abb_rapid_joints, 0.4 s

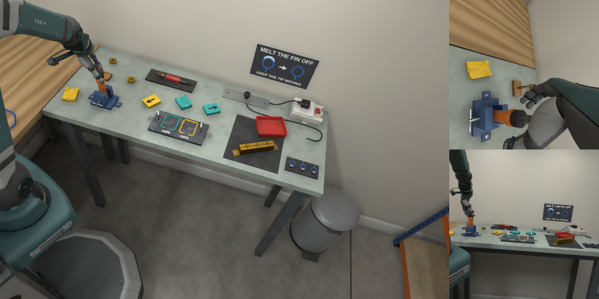R joints -29 10 118 19 -38, 496 231 133, 20 -31 -93, 51 84 -17, 67, tips 14 6 124, 24 87 125, 6 88 125. Torso joints 533. Base. Camera 23 -530 860, 55 27 -79, 59 -79 14
MoveAbsJ [-29.0,10.4,118.2,19.1,-38.1], vmax, fine, tool0;
g_MoveTo 66.9;
Set_thumb [14.3,5.7,124.0];
Set_index [24.2,87.4,125.1];
Set_middle [6.2,87.9,125.0];
Set_torso [532.8];
Set_base [0.0,0.0,0.0];

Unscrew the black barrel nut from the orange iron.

MoveAbsJ [-25.9,13.7,112.0,29.7,0.3], vmax, fine, tool0;
g_MoveTo 67.2;
Set_thumb [15.3,5.7,124.0];
Set_index [24.0,87.3,125.0];
Set_middle [6.1,88.1,125.0];
